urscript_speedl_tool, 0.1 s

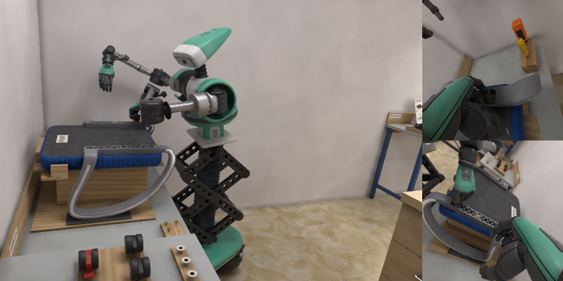R -542 319 1828, 1 100 0, 20 0 -98, 56, tips 15 12 124, 21 82 125, 4 82 125, -13 83 121, -28 84 110. L -338 469 1683, 1 100 -5, 77 -4 -63, 13, tips 17 -27 106, 18 -66 107, 7 -43 74, -10 -40 66, -21 -39 60. Base. Camera 739, 3 30 95, 99 -10 0

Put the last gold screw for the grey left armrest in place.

speedl(in_tool([0.000, 0.000, 0.000, 0.00, 0.00, 0.00]), a=5) # right
rq_move(106) # right
set_thumb([0.000, 0.000, 0.000]) # right
set_index([0.000, 0.000, 0.000]) # right
set_middle([0.000, 0.000, 0.000]) # right
set_ring([0.000, 0.000, 0.000]) # right
set_little([0.000, 0.000, 0.000]) # right
speedl(in_tool([0.010, -0.021, -0.010, 0.00, 0.00, 0.00]), a=5) # left
rq_move(220) # left
set_thumb([0.000, 0.000, 0.000]) # left
set_index([0.000, 0.000, 0.000]) # left
set_middle([0.000, 0.000, 0.000]) # left
set_ring([0.000, 0.000, 0.000]) # left
set_little([0.000, 0.000, 0.000]) # left
set_base([0.000, 0.000, 0.00])
